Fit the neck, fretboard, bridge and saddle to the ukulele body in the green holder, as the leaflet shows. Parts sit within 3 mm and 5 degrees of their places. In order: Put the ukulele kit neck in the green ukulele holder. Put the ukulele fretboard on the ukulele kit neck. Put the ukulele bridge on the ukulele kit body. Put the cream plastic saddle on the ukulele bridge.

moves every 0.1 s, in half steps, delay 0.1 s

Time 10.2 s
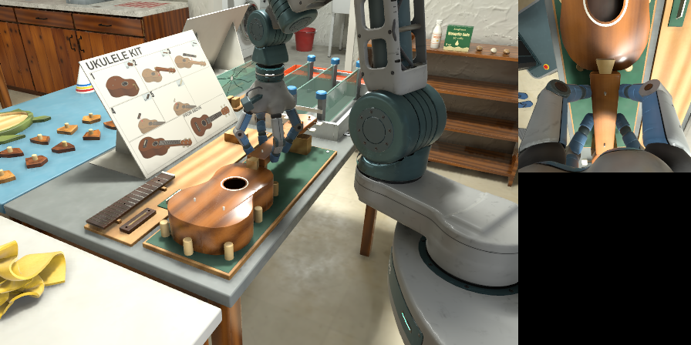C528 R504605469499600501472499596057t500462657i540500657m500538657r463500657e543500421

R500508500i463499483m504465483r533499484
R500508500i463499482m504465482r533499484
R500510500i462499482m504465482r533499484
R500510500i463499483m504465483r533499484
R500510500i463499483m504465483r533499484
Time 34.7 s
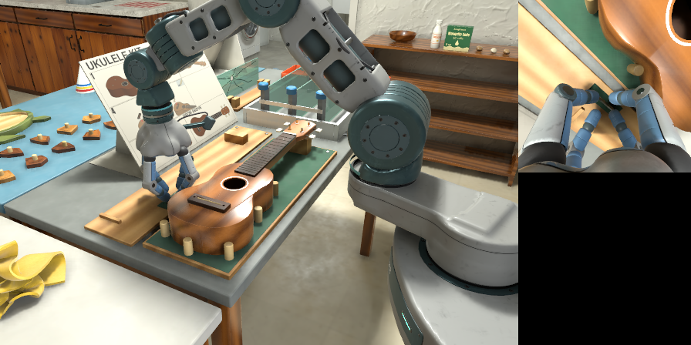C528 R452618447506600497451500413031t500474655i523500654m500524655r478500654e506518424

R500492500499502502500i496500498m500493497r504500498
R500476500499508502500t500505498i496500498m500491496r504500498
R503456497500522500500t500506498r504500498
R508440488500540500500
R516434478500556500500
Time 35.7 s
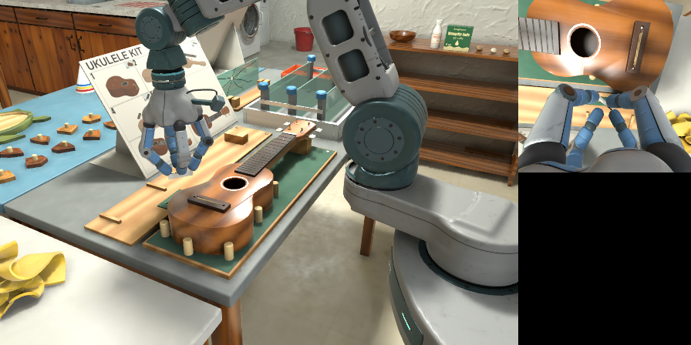C528 R460599437502600494405500468030t500474656i517500652m500524655r484500652e519506416

R540488446498572499500
R542492445498572499500
R543496443498566499500
R542502445498560499500
R535508453499548497500e537492472
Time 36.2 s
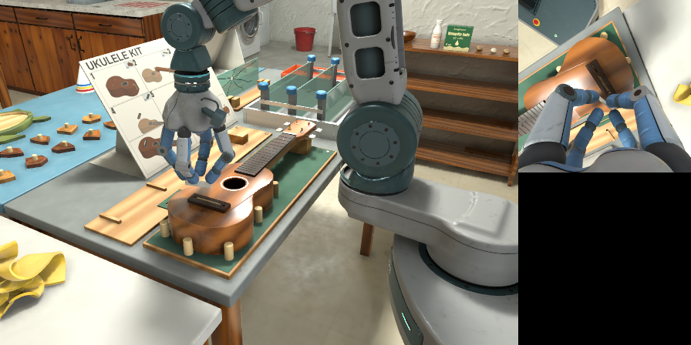C528 R471596423497600494404499529030t500474656i517500652m500524655r484500652e532500405

R524514468499530497500
R513512486498516499500
R504506493
hold
hold
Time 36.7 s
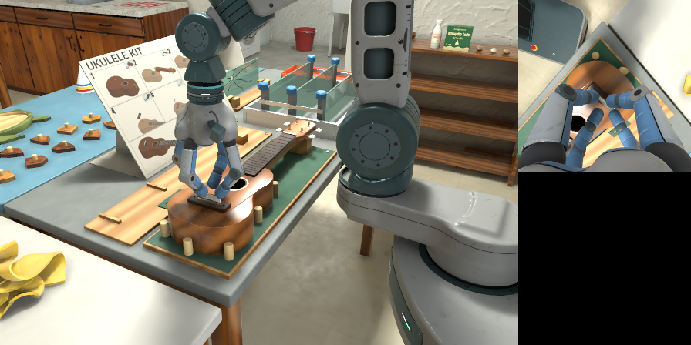C528 R475599417496600494413500549030t500474656i517500652m500524655r484500652e538499400

hold
hold
R499502502501500498500
R499504502
R500506500
R501506498
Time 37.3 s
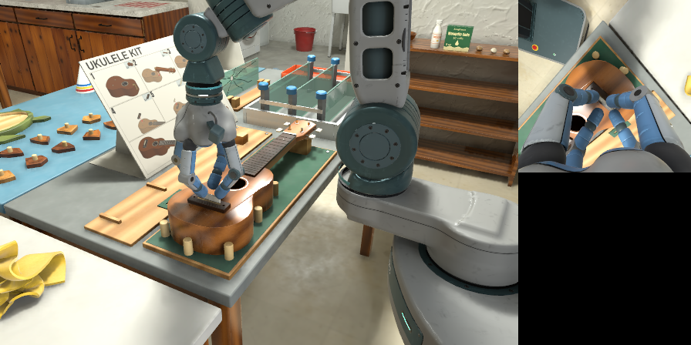C528 R475599417497600494413501549030t500474656i517500652m500524655r484500652e537499401

hold
R500506500
R500508500
R500508500
R500506500
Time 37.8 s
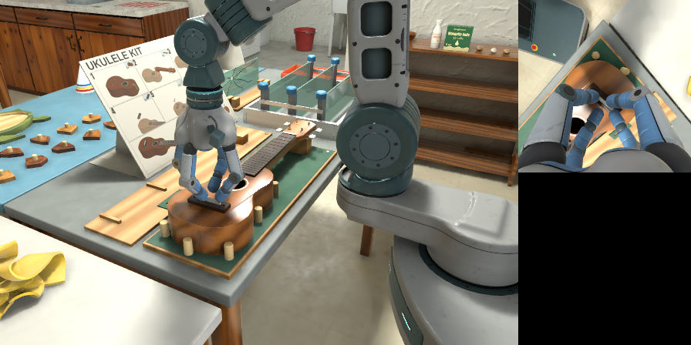C528 R475601417497600494413501548030t500474656i517500652m500524655r484500652e536499401

R500506500
R500500500
hold
hold
hold
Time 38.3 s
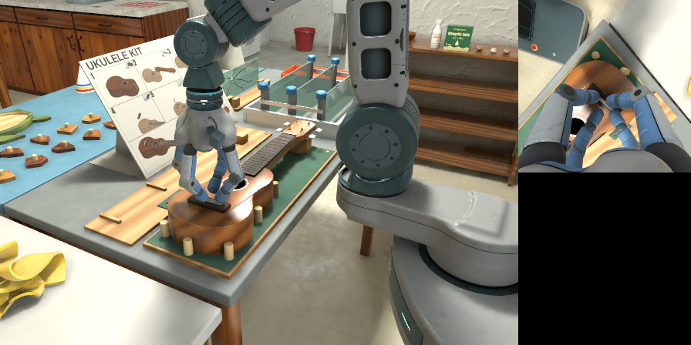C528 R475601417497600494413501548030t500475656i517500652m500524655r484500652e536499401

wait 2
Rt500504498i501500501m500492497r498500501
Rt500497500i509500503m500501499r490500503
Rt500489501i519500505m500511502r480500505
Rt500486502i521500505m500516503r478500505
Rt500487502m500514502
Rt500494501i508500501m500508501
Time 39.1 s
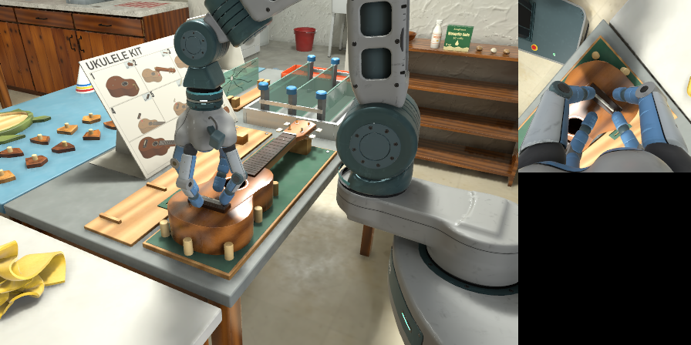C528 R475601417497600494413501548052t500463657i535500657m500535657r465500657e536499401

Rt500499500
hold
R500492500t500490500i511500500m500511500r489500500
R500478500t500484500i516500500m500516500r484500500
R500456500
R500432500
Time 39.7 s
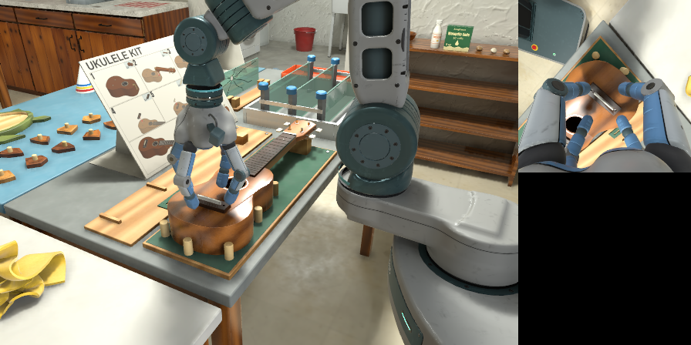C528 R475599417497600494413500548077t500451658i547500658m500547658r453500658e537499400

R500418500
R500418500
R500430500
R500450500
R500470500
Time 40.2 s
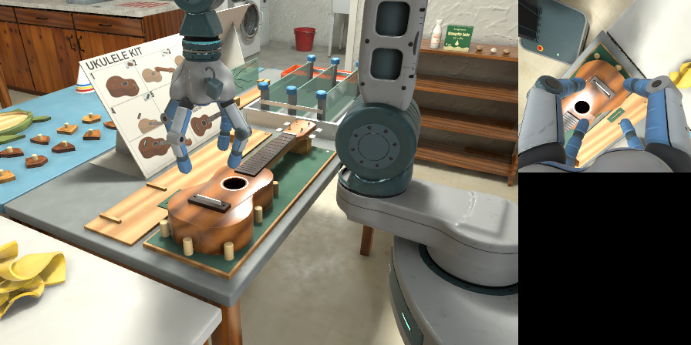C528 R475580417497600494413500548092t500444658i555500657m500555657r445500658e544498397

hold
hold
hold
hold
hold
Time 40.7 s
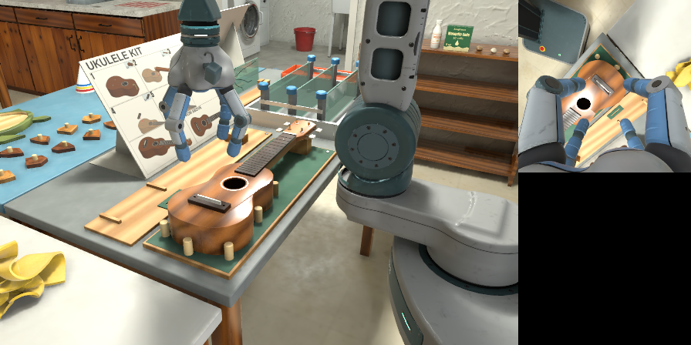C528 R475576417497600494413500548092t500444658i555500657m500555657r445500658e544498397

hold
hold
hold
hold
hold
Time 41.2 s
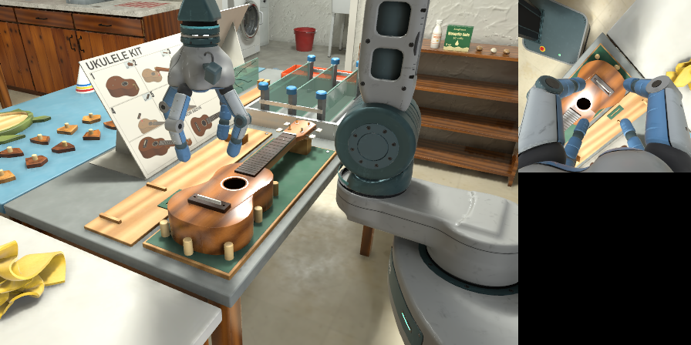C528 R475576417497600494413501548092t500444658i555500657m500555657r445500658e544498397

done
